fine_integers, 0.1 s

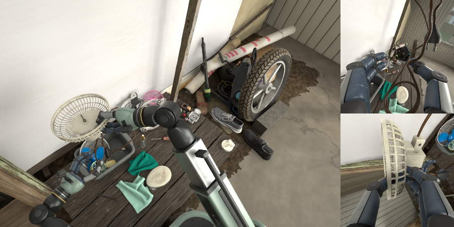R 639 -34 739, 70 55 -46, -36 -28 -89, 0, tips 0 6 138, 12 20 150, -12 17 149. L 650 30 518, 25 -97 -4, -92 -25 29, 50, tips 0 34 146, 12 -33 146, -12 -33 147. Camera 250 83 1340, 36 -43 -82, -68 -72 8
63929,-3355,73861,-18814,9168,-5557,0,0,646,13790,1151,1974,14976,-1152,1739,14932,64968,3017,51833,15184,-8518,11660,5001,0,3447,14572,1152,-3262,14643,-1151,-3266,14680

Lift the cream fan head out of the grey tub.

63884,-3381,74006,-18748,9112,-5623,0,0,2743,12016,1151,-1605,13191,-1152,-1589,13223,64956,3015,51856,15185,-8518,11659,5064,0,3436,14526,1151,-3294,14646,-1151,-3298,14683
